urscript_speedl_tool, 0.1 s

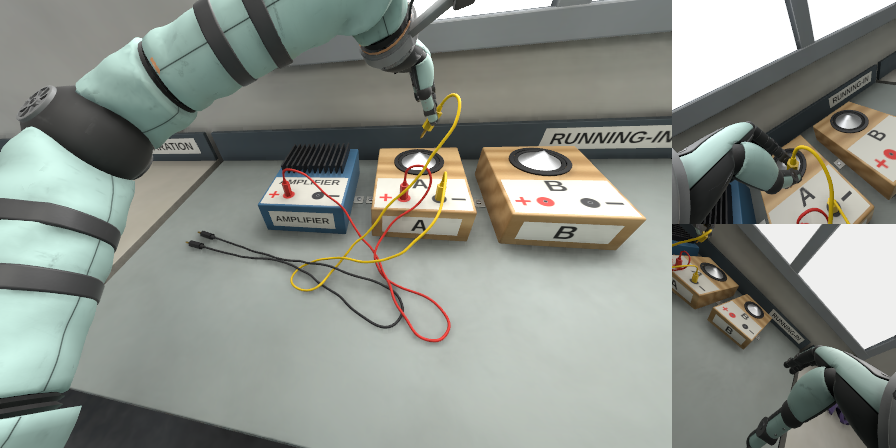R 426 100 38, 0 100 0, 32 0 95, 81, tips 13 -10 103, 18 89 104, 3 90 105. L 123 151 375, 37 92 -11, -29 0 -96, 2, tips 14 -28 105, 14 -48 106, 5 -38 52. Base. Head 20 25. Camera 359, -8 69 72, 99 11 0

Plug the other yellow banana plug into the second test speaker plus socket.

speedl(in_tool([0.000, 0.000, 0.000, 0.00, 0.00, 0.00]), a=5) # right
rq_move(0) # right
set_thumb([0.000, 0.000, 0.000]) # right
set_index([0.000, 0.000, 0.000]) # right
set_middle([0.000, 0.000, 0.000]) # right
speedl(in_tool([0.205, 0.013, 0.102, 0.18, 0.39, -0.18]), a=5) # left
rq_move(255) # left
set_thumb([0.000, 0.000, 0.000]) # left
set_index([0.000, 0.000, 0.000]) # left
set_middle([0.000, 0.000, 0.000]) # left
set_base([0.000, 0.000, 0.00])
set_head([0.00, 0.00])
